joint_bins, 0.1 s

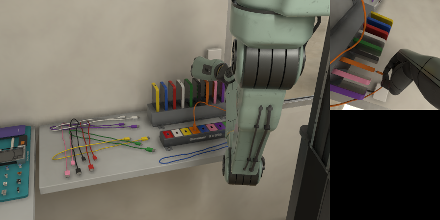R joints 97 19 100 44 -48 -114, 94 -722 1045, -21 -94 -28, 96 -24 10, 0, tips 22 50 129, 25 63 131, 8 54 76, -14 51 67. Torso joints 645. Camera 285 672 1612, -2 -88 -47, -100 2 -1

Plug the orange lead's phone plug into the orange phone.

128 131 128 124 122 135 0 128 128 128 128 129 129 128 128 128 128 128 128 128
